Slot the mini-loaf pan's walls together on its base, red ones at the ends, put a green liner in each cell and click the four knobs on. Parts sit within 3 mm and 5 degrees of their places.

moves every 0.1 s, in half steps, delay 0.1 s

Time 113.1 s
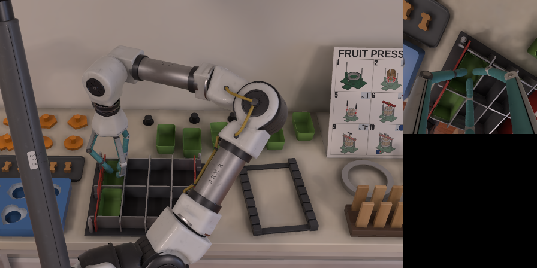C542 R454772519502600501600498502009t500489698i509506698m490506698e537697488

R543452552t500496502i503502502m498501502e525524501
R565474577t500497501e533538510
R581490598i504502501e534546516
R591496608500500500500
R594496611
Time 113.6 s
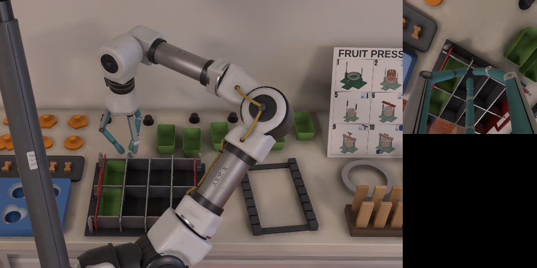C542 R465766532501600500600499502015t500486699i512507700m488507700e542703488

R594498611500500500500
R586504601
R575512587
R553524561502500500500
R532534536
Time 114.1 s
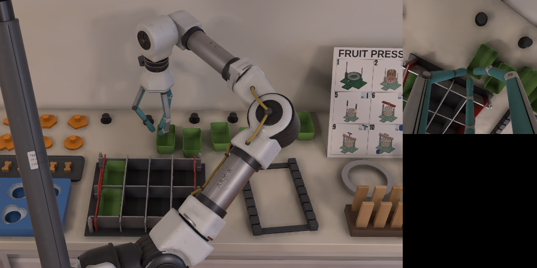C542 R482767553500600499600500502015t500486699i513507699m488507700e545708491

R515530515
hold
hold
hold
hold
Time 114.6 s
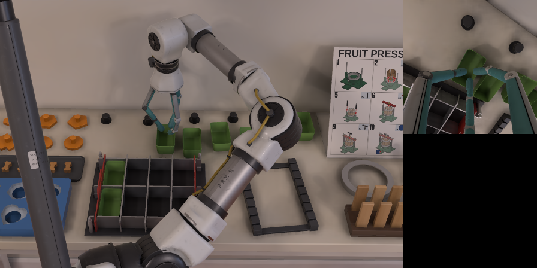C542 R485771557500600500600500502015t500486699i513507699m488507700e546710491

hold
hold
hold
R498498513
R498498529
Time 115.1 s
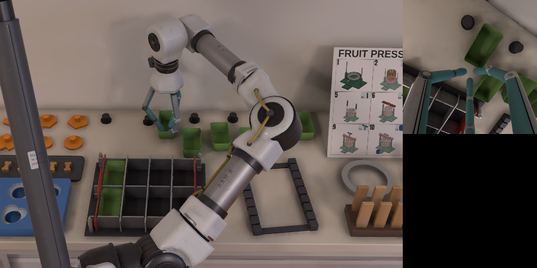C542 R485772557500600500600500502015t500486699i513507699m488507700e546710492

R498498551
R499498566
R501498563
R501498553
R501498533
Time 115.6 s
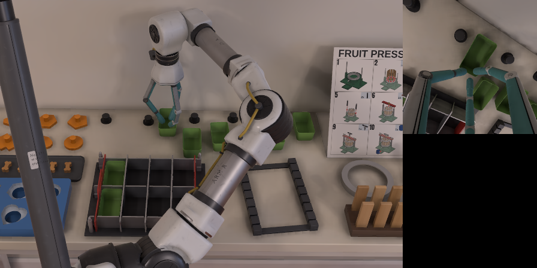C542 R485772568500600500600500502015t500486699i513507699m488507700e539708497

hold
hold
hold
hold
R500510500
R502522502
